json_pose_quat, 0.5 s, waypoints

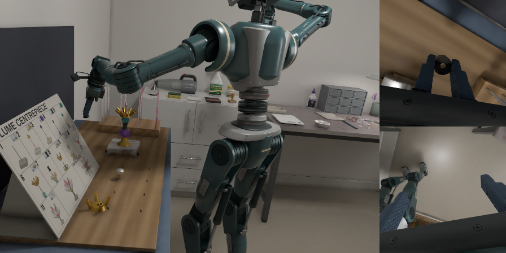R 313 -475 502, 0 0 -100, 0 -100 0, 110. L 448 488 162, 23 19 -96, 89 -44 13, 23. Base. Camera -784 1070 548, 69 -66 -30, -66 -74 11
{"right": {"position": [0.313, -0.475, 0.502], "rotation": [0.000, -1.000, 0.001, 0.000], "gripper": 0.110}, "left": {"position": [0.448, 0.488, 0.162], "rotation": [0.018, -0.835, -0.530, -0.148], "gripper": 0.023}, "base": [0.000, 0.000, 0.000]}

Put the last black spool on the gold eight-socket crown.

{"left": {"position": [0.351, 0.449, 0.262], "rotation": [0.041, -0.693, -0.706, -0.138], "gripper": 0.000}}
